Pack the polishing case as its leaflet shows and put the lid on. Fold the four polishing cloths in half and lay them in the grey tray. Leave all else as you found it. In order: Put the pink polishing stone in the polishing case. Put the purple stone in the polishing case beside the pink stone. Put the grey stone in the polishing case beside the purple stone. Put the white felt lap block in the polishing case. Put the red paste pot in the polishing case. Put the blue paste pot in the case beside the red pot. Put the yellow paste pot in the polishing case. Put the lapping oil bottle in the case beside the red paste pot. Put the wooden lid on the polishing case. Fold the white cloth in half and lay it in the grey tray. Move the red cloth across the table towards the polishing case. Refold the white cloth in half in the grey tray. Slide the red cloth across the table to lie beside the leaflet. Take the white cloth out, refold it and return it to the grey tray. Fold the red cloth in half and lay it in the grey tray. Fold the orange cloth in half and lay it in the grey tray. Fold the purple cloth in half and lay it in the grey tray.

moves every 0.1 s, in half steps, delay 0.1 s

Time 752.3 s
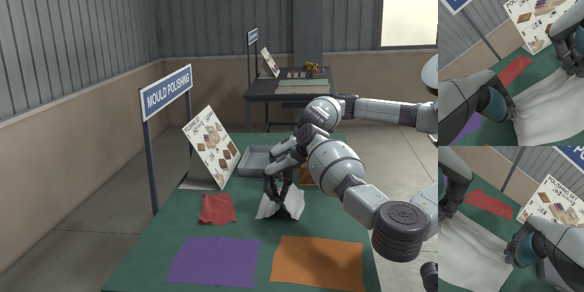C518 R551665641500600500402500521000t521547655i532562655m506560655e637622736 L542665594500600500598500479000t519453654i525436655m506439654e600638481

hold
hold
hold
hold
hold
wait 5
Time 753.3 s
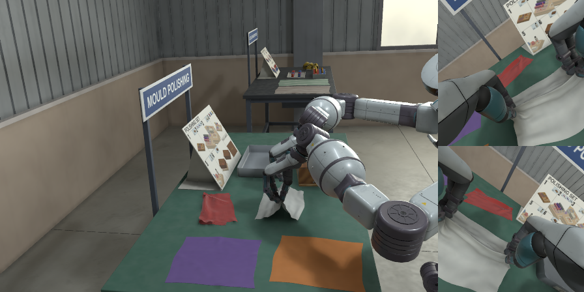C518 R551665641500600500402500521000t521547655i532562655m506560655e637622736 L541665594500600500598500479000t520453654i525436655m506439654e600638481

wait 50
R500494500 L500496500
R500488500 L500490500
R500482500 L500482500
R500478500 L500476500e497484500
R502472501 L499470502e495480504
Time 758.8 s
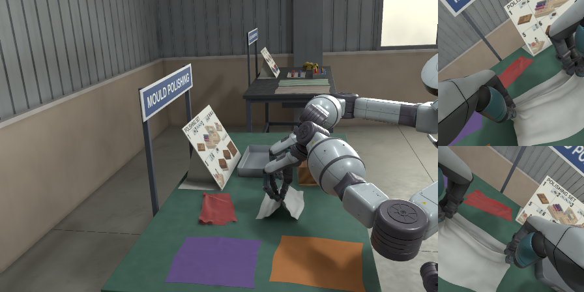C518 R551663641499600500402499521000t521548654i532562655m506561655e637621736 L541662594499600500598500479000t520453654i525436655m506439654e600638481

R500466503 L499464504e493480507
R503460507 L501460508e490482510
R502452511 L502454511
R505448518 L505450518
R507446525e517472514 L506446526
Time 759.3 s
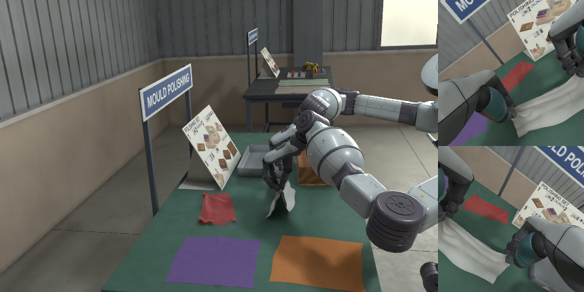C518 R551653643499600500402499521000t521548654i532562655m506561655e637617736 L542653596500600500598500479000t520453654i525436655m506439654e598633483

R509448533e522472518 L506446533
R510448539e525474520 L509448540
R512456545e532482527 L511454544
R513458548 L513460548
R513464551 L512464552
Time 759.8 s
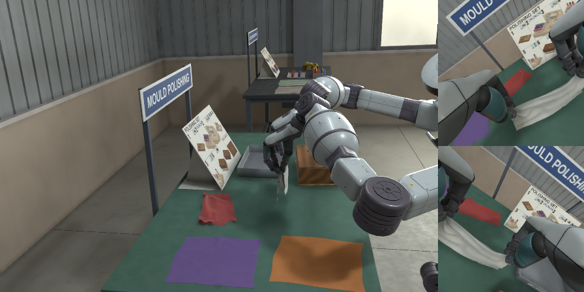C518 R554640652499600500402499521000t521548654i532562655m506561655e643611740 L544640605500600500598500479000t520453654i525436655m506439653e593627492

R514470554 L513470555500502500500
R513478558500502500500 L512476560
R515482559 L514482561e478482556
R515488562e546498532 L512490562e481482552
R514494564e547498530 L514494561
